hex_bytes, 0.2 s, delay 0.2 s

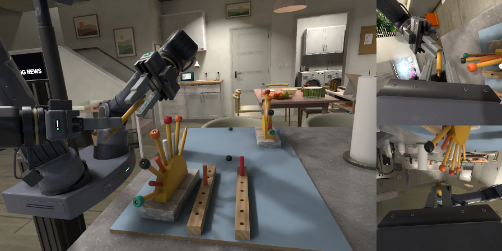R -159 101 460, 81 15 57, -59 18 79, 11. L -117 74 497, -46 56 -69, 40 82 40, 30. Base. Camera 361, -2 25 97, 100 7 0

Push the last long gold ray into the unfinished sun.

800800800800800800FF67FD802805800800800FFF800800800
